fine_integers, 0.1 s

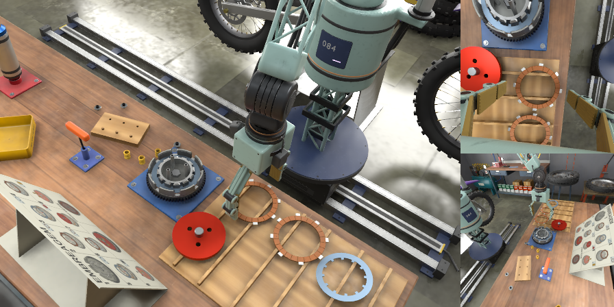R 857 160 54, 0 0 -100, -100 9 0, 161. Base. Camera 1454 472 960, -55 -37 -75, -61 79 6
85715,15957,5399,21209,-23138,-13,16063,0,0,0

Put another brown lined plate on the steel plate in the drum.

85619,15984,3599,21201,-23145,-24,16067,-3,-11,-3
